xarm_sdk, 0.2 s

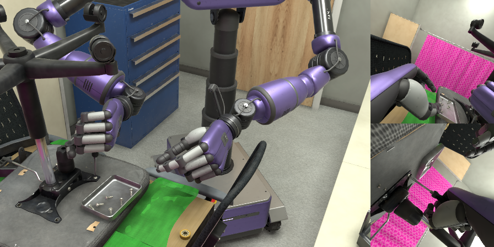R 555 -754 911, 20 -97 10, 98 20 1, 0, tips 61 113 179, 37 73 111, 9 70 111, -18 66 103, -39 65 96. L 657 -450 837, -8 -91 -41, -97 17 -19, 24, tips 26 -47 218, 36 -117 220, 4 -76 130, -17 -70 115, -37 -68 104. Camera 1647 -705 1605, -81 26 -52, 29 96 2
right.set_servo_cartesian([555.5, -754.3, 911.1, 3.9, 84.5, -74.5])
right.set_gripper_position(0)
right.move_thumb(61.2, 113.4, 178.7)
right.move_index(36.5, 73.4, 111.1)
right.move_middle(9.4, 70.5, 111.5)
right.move_ring(-17.5, 66.3, 102.6)
right.move_little(-38.5, 65.1, 95.6)
left.set_servo_cartesian([657.0, -449.7, 837.3, -155.2, -63.0, -122.3])
left.set_gripper_position(120)
left.move_thumb(26.3, -46.8, 218.0)
left.move_index(35.5, -117.1, 219.7)
left.move_middle(3.6, -76.3, 129.5)
left.move_ring(-17.1, -70.3, 115.5)
left.move_little(-37.3, -68.0, 104.4)

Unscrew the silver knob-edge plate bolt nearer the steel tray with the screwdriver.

right.set_servo_cartesian([555.4, -754.5, 911.0, 3.3, 84.3, -75.0])
right.move_thumb(60.6, 114.6, 178.0)
right.move_index(36.7, 73.4, 111.1)
right.move_middle(9.4, 71.1, 111.0)
right.move_ring(-17.6, 66.4, 102.2)
right.move_little(-37.9, 66.0, 95.0)
left.set_servo_cartesian([657.1, -449.8, 837.3, -155.2, -63.0, -122.2])
left.set_gripper_position(121)
left.move_thumb(26.4, -46.8, 218.0)
left.move_index(33.5, -117.4, 219.6)
left.move_middle(3.2, -76.5, 129.8)
left.move_ring(-17.2, -70.4, 115.2)
left.move_little(-37.0, -68.4, 103.9)
